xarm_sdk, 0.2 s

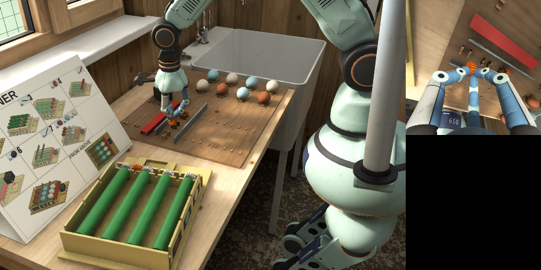R 472 85 84, 1 -6 -100, 1 -100 6, 6, tips 0 -16 147, 7 5 146, -7 5 146. Base. Camera -12 955 650, 34 -77 -55, -91 -41 0
arm.set_servo_cartesian([471.8, 84.6, 84.3, 176.4, -0.7, 0.4])
arm.set_gripper_position(36)
arm.move_thumb(0.0, -15.7, 147.0)
arm.move_index(7.0, 5.4, 146.2)
arm.move_middle(-6.9, 5.1, 146.3)
base.move(0.0, 0.0, 0.0)

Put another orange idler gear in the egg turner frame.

arm.set_servo_cartesian([456.4, 135.2, 90.4, 172.5, -0.9, 2.5])
arm.set_gripper_position(0)
arm.move_thumb(0.0, -9.9, 144.6)
arm.move_index(3.8, 1.3, 144.0)
arm.move_middle(-3.8, -0.1, 143.5)
